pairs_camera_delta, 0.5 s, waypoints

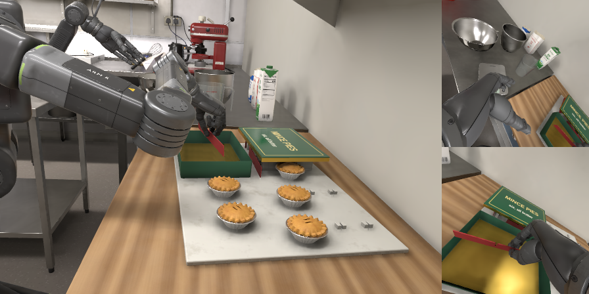R -30 -43 984, -2 87 49, 99 -4 10, 0, tips 14 37 125, 24 48 125, 6 52 126, -10 41 62, -21 40 56. L -319 -339 1226, 71 68 -18, -25 1 -97, 96, tips 15 12 123, 21 -106 124, 4 -106 125, -13 -107 122, -28 -104 102. Base. Camera 375, 7 -94 -33

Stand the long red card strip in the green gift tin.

R: position x=+2 y=+8 z=+4 rotation rx=-1.2 ry=+5.9 rz=+6.0 thumb thumb_x=+1 thumb_y=+7 thumb_z=-1 index index_x=+0 index_y=+1 index_z=+0 middle middle_x=+1 middle_y=-2 middle_z=-1 ring ring_x=+0 ring_y=+0 ring_z=+0 little little_x=+0 little_y=+0 little_z=-1 | L: position x=+0 y=+0 z=+1 rotation rx=+0.0 ry=+0.0 rz=+0.1 | base forward=+0 left=+0 turn_left=+0.0
